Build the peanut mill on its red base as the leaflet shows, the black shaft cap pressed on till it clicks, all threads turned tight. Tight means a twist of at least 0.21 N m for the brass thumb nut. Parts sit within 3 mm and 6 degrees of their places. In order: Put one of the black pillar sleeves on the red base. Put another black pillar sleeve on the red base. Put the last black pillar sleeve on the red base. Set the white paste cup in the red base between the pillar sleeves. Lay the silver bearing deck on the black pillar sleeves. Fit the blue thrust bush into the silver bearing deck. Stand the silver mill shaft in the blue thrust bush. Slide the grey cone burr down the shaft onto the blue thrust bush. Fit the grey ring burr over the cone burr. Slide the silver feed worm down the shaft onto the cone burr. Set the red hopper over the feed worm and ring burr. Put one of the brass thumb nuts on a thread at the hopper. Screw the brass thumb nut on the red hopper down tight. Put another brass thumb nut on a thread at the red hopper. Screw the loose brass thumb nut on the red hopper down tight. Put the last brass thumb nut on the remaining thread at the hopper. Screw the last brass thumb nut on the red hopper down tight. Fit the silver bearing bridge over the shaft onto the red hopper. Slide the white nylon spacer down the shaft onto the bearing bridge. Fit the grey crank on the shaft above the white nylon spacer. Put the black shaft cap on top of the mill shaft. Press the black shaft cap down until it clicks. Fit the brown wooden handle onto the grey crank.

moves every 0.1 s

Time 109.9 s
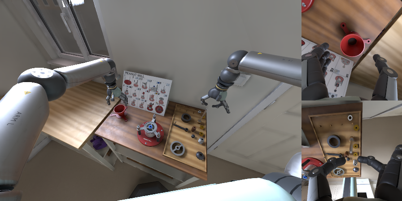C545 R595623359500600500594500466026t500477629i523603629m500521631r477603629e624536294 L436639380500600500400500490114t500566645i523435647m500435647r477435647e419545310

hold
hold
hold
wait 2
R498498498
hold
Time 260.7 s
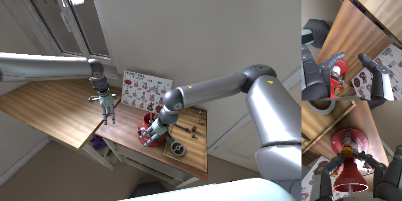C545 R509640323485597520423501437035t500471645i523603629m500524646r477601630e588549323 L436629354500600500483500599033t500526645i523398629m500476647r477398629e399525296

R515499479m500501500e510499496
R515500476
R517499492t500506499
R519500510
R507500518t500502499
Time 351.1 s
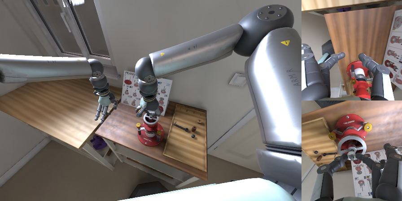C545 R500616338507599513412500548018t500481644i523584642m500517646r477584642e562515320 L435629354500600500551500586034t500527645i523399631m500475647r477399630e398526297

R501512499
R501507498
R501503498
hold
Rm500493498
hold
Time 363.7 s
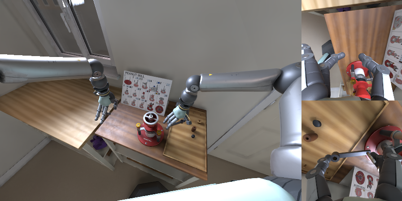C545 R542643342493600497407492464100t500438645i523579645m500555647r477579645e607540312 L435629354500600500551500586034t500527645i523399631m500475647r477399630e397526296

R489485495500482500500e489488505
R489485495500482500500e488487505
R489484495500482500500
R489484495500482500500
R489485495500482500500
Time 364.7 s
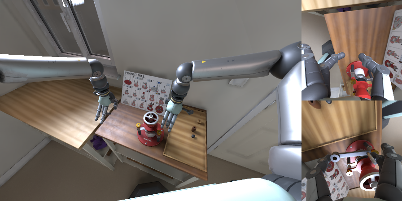C545 R530627338496600493452492413100t500438645i523579645m500555647r477579645e596528315 L435629354500600500551500586034t500527645i523399631m500475647r477399630e397526296

R489484496500482500500
R489485495500482500500
R489485495500482500500
R489484495500482500500
R489484495500482500500
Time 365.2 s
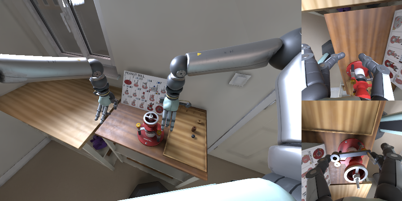C545 R524619336499600491485491402100t500438645i523579645m500555647r477579645e590521316 L435629354500600500551500586034t500527645i523399631m500475647r477399630e397526296

R489485495500481500500
R489485495500482500500
R489484495500482500500
R489484495500482500500
R489485495500482500500e485486498
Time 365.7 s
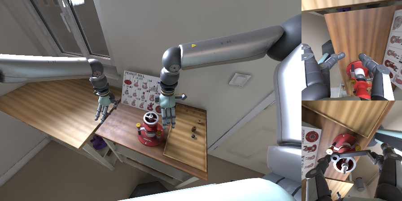C545 R518611334502600491520491402100t500438645i523579645m500555647r477579645e583515315 L435629354500600500551500586034t500527645i523399631m500475647r477399630e398526296

R489485495500482500500
R490485495500482500500
R490485495500481500500
R490486495501482500500
R489487495501482500500
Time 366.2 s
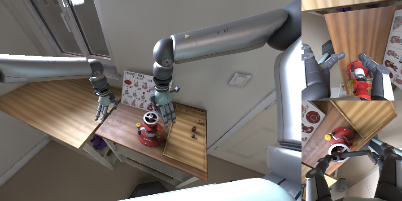C545 R512603332505600493552491415100t500438645i523579645m500555647r477579645e576508314 L435629354500600500551500586034t500527645i523399631m500475647r477399630e398526296

R489488495500482500500
R489491495500482500500
R491499495500484500500
R492506495500486500500
R496510497500491500500
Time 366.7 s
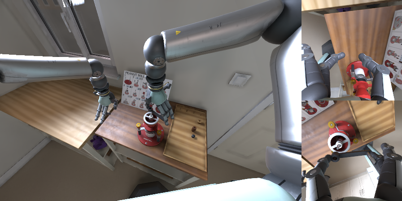C545 R507601330507600494576491436100t500438645i523579645m500555647r477579645e570505313 L435629354500600500551500586034t500527645i523399631m500475647r477399630e398526297

R499510498
R501506499
hold
R501499498
hold
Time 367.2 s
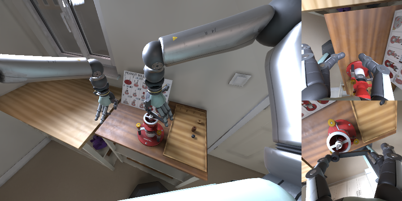C545 R506604330508600494578491438100t500438645i523579645m500555647r477579645e569507314 L435629354500600500551500586034t500527645i523399631m500475647r477399630e398526296

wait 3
R501500500
hold
R501499499
hold
hold
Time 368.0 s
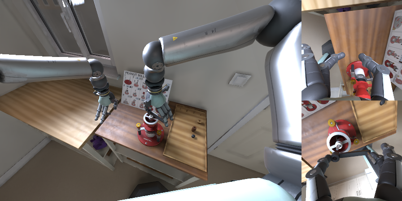C545 R506604330507600494578491438100t500438645i523579645m500555647r477579645e569507314 L435629354500600500551500586034t500527645i523399631m500475647r477399630e398526296

hold
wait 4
R504501501
R508503504500500499500
R507506503e499501501
R503507501
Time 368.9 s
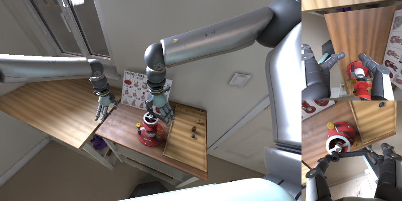C545 R509607331508599494578490438100t500438645i523579645m500555647r477579645e570507314 L435629354500600500551500586034t500527645i523399631m500475647r477399630e397526296

R501507499
R500507499
R500506498
R501505498
R501503499
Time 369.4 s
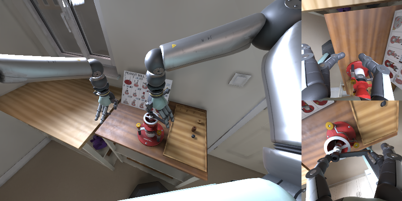C545 R509610331509599494578490438100t500438645i523579645m500555647r477579645e569509316 L435629354500600500551500586034t500527645i523399631m500475647r477399630e398526296

hold
hold
hold
R501501498
R501504498
R501506499
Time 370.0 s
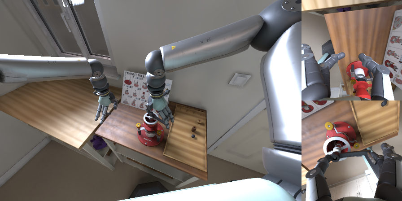C545 R509612332508599494578490438100t500438645i523579645m500555647r477579645e569510316 L435629354500600500551500586034t500527645i523399631m500475647r477399630e398526297

R500505499
R500503499
hold
hold
hold
R501501499
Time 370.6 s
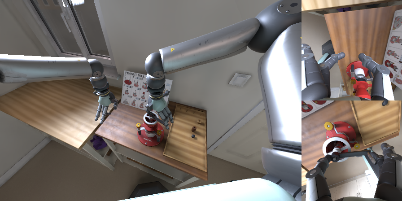C545 R509613332508599494578490438100t500438645i523579645m500555647r477579645e569511317 L435629354500600500551500586034t500527645i523399631m500475647r477399630e398526296

R501503499
R501504499
R500504498
R500502498
hold
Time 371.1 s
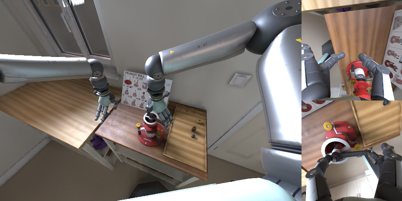C545 R509615332508599494578490438100t500438645i523579645m500556647r477579645e569512318 L435629354500600500551500586034t500527645i523399631m500475647r477399630e398526296

hold
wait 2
Rt500505501m500493501
Rt500499500m500500501
Rm500501500
Rt500499500
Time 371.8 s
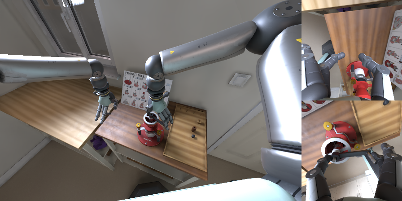C545 R509615332508599494578490438103t500437645i523579645m500558647r477579645e569512318 L435629354500600500551500586034t500527645i523399631m500475647r477399630e398526296

Rt500499500m500501500
Rt500499500
Rt500495501i500502499m500505500r500502499
Rt500493501i500512493m500508500r500512493
Rt500494500i500516491m500508500r500516491
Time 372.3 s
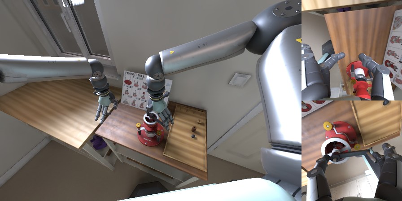C545 R509615332508599494578490438115t500431646i523584642m500564647r477584642e569512318 L435629354500600500551500586034t500527645i523399631m500475647r477399630e398526296

Ri500516490r500516490
Rt500500499i500514490r500513490
Ri500509493r500509493
Rt500501500i500506495
Rt500501500i500503497r500504497
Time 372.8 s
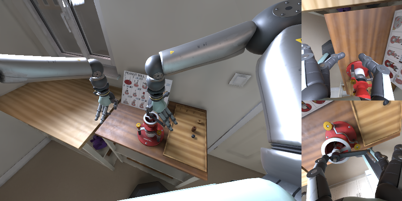C545 R509615332508599494578490438119t500430645i523601630m500567647r477602630e569512318 L435629354500600500551500586034t500527645i523399631m500475647r477399630e398526296

hold
R501495499
R501488499
R503478499m500499500
R509469498501501500500t500504501i500499501m500493502r500499501
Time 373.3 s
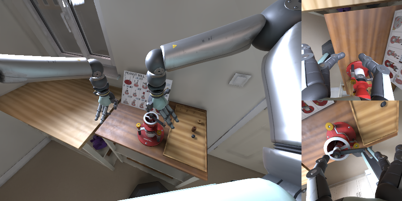C545 R510609332508599495578490438118t500431645i523602629m500567647r477603629e570510316 L435629354500600500551500586034t500527645i523399631m500475647r477399630e398526296

R514472498t500501500i500501500m500499500r500499500
R519486498500500501500t500504500m500497500
R523499498500500501500t500504499m500498499r500501499e520499494
R524506499500501501500m500497499
R522510499501501501500t500503500m500496500
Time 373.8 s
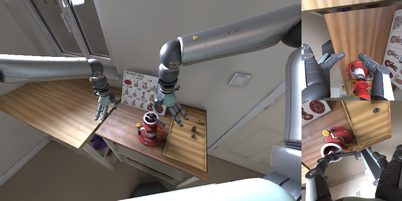C545 R520605331506600495577492437107t500436645i523603629m500561647r477600631e581506311 L435629354500600500551500586034t500527645i523399631m500475647r477399630e397526297

R523513498t500503500m500496500
R523513497501501500500t500506500m500495500r500502498
R522513497t500508500
R522513498500501501500t500510500m500495500
R523514499m500495500
